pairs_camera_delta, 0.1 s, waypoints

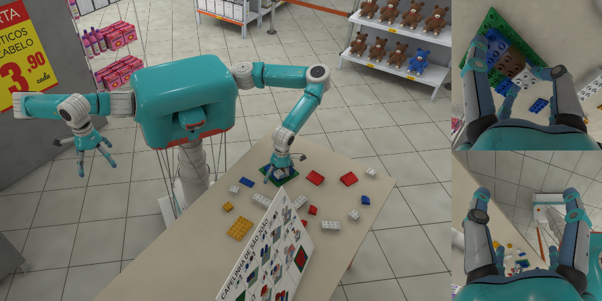R -436 29 1149, 3 71 70, 40 -65 64, 126, tips 0 -73 123, 72 0 123, 0 72 123, -72 0 123. L 227 97 1453, 4 70 71, 58 56 -59, 25, tips 0 18 122, 76 0 122, 0 -20 122, -75 0 122. Base. Camera 1137, -3 -71 -70

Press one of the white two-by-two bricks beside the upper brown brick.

R: position x=+0 y=+1 z=-1 rotation rx=-0.3 ry=-0.5 rz=-0.2 middle middle_x=+0 middle_y=+0 middle_z=+0 | L: position x=+1 y=+8 z=+11 rotation rx=+0.3 ry=+0.0 rz=+0.0 grip=-14 thumb thumb_x=+0 thumb_y=-24 thumb_z=-16 index index_x=+0 index_y=+0 index_z=+0 middle middle_x=+0 middle_y=+36 middle_z=-26 ring ring_x=+0 ring_y=+0 ring_z=+0 | base forward=+0 left=+0 turn_left=-0.1
